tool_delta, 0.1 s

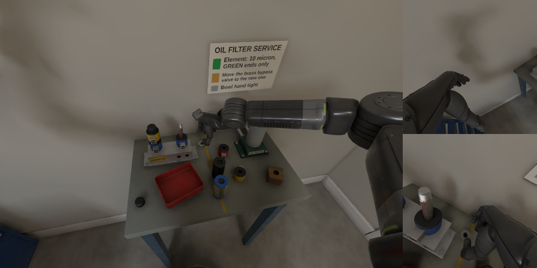R 13 466 453, -25 97 -7, -26 1 97, 25, tips 16 19 106, 16 75 108, 6 44 75, -10 40 66, -21 39 60. L -449 120 243, 0 100 0, 21 0 -98, 96, tips 15 12 123, 21 -106 124, 4 -106 125, -13 -107 122, -28 -104 102. Base. Head -12 38. Camera 1308, 2 70 71, 100 -3 0

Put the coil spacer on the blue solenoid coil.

R498501502500500502501t500500500i500500500m500500500r500500499l500500500 L500500500 B500500500
